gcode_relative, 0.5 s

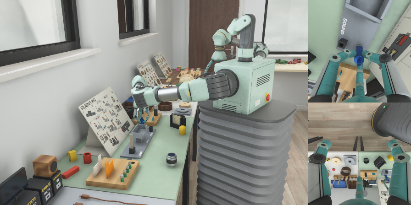R 367 -370 318, 0 0 -100, 0 100 0, 142, tips 0 -82 147, 71 41 147, -71 41 147. L 599 117 77, -2 -1 -100, 15 99 -1, 18, tips 0 15 146, 15 -9 146, -17 -9 146. Base. Camera -498 1171 670, 65 -70 -30, -73 -68 -2

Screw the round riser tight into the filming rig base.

T2 G91 G1 X2.0 Y-1.6 Z0.2 A-0.2 B-0.1 C-60.4 S3.4
T2 M100 (thumb) 0.0 -4.2 -4.1
T2 M100 (index) -5.4 3.1 -5.8
T2 M100 (middle) 6.2 2.0 -6.0
